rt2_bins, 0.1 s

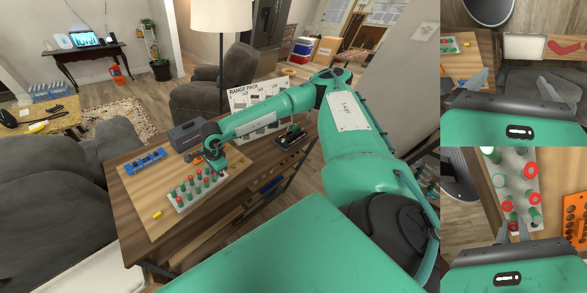R 459 -184 73, -1 0 -100, 99 14 -1, 20. L 405 350 366, 0 0 -100, 0 100 0, 110. Base. Head -28 45. Camera 127 -37 598, 62 -33 -71, -46 -89 0

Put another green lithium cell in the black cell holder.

0 128 126 140 128 128 128 233 128 128 128 128 128 128 0 128 128 128 128 128
